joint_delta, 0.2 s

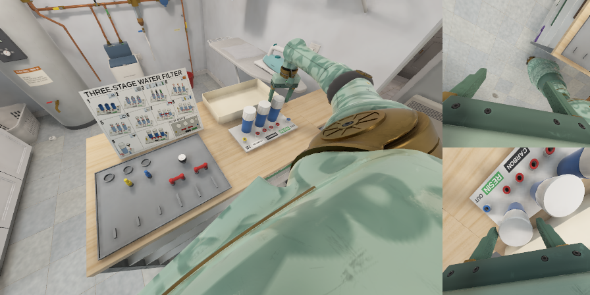R joints 41 74 -29 53 110 -109 -132, 366 -695 140, -1 2 -100, 66 75 1, 74. L joints -17 87 46 115 160 -149 87, 318 466 334, 0 0 -100, 0 -100 0, 110. Torso joints 406. Base. Head -43 52. Camera 98 -51 575, 44 -42 -79, -69 -73 0

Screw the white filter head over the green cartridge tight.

R502499500499499499500460 L500500499499498501498500 B500500500 E500500
